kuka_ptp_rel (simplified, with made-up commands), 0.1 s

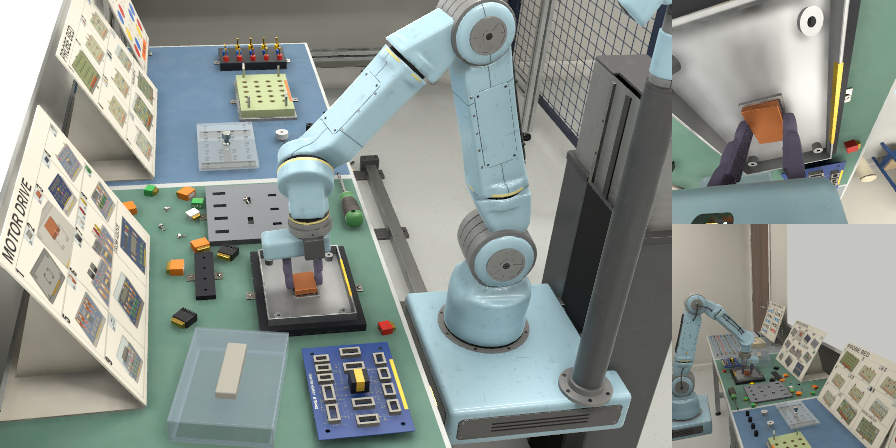R joints 3 8 10 129 -11 56 -100, 384 52 29, -8 6 -99, -100 1 8, 35. Torso joints 320. Base. Camera 558 1150 852, -15 -83 -54, -99 16 4

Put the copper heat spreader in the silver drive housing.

PTP_REL {A1 -0.55, A2 -0.27, A3 0.00, A4 0.52, A5 -0.76, A6 -1.32, A7 1.72}
GRIP(0.0)
